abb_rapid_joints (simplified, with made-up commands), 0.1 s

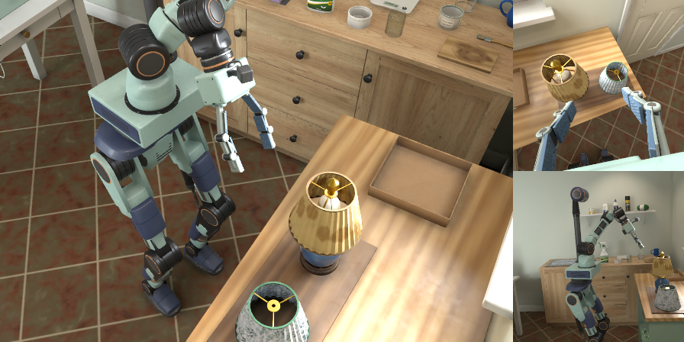R joints 113 -54 58 123 72 74 104, 476 -96 383, 54 -12 -83, 5 -98 17, 92. Torso joints 407. Base. Camera 957 -636 1174, -43 49 -76, 75 66 0
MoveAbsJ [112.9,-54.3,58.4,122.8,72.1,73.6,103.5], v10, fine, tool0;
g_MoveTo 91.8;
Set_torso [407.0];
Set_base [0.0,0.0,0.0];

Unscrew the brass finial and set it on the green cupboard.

MoveAbsJ [117.4,-57.2,64.4,111.0,68.4,78.3,119.6], v500, fine, tool0;
g_MoveTo 83.8;
Set_base [0.1,0.1,0.0];
